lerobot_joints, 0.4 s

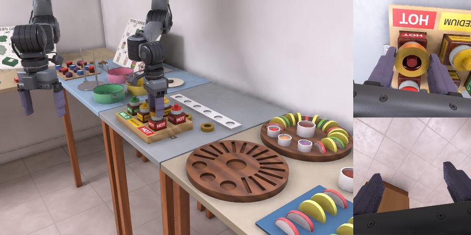R joints 18 2 0 83 13 -98 17, 546 -275 195, 5 0 -100, 50 87 2, 94. L joints 10 -8 -28 75 55 -87 75, 438 79 98, 0 0 -100, -98 -18 0, 50. Torso joints 773. Base. Camera 1512 -165 573, -87 26 -42, 30 95 -3
{"right_j1.pos": 18.5, "right_j2.pos": 1.9, "right_j3.pos": -0.4, "right_j4.pos": 82.6, "right_j5.pos": 13.1, "right_j6.pos": -98.4, "right_j7.pos": 16.7, "right_grip.pos": 100, "left_j1.pos": 9.8, "left_j2.pos": -8.1, "left_j3.pos": -28.3, "left_j4.pos": 75.4, "left_j5.pos": 55.2, "left_j6.pos": -87.0, "left_j7.pos": 74.6, "left_grip.pos": 53, "t1.pos": 773.5, "forward.pos": 0.0, "left.pos": 0.0, "turn_left.pos": 0.0}

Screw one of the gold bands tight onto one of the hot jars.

{"right_j1.pos": 18.5, "right_j2.pos": 1.9, "right_j3.pos": -0.4, "right_j4.pos": 82.7, "right_j5.pos": 13.1, "right_j6.pos": -98.4, "right_j7.pos": 16.6, "right_grip.pos": 100, "left_j1.pos": 8.1, "left_j2.pos": -7.6, "left_j3.pos": -26.5, "left_j4.pos": 76.4, "left_j5.pos": 44.4, "left_j6.pos": -85.9, "left_j7.pos": 63.4, "left_grip.pos": 43, "t1.pos": 773.4, "forward.pos": -0.1, "left.pos": 0.1, "turn_left.pos": 0.0}
